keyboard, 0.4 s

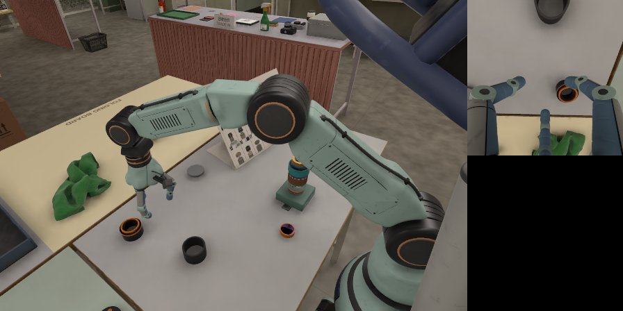R -249 587 547, 1 100 0, -91 1 -41, 73, tips 0 -44 146, 38 22 146, -38 22 146. Base. Camera 701, -2 62 79, 100 4 0

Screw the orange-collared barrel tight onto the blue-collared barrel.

> a68 f36 s17 q12
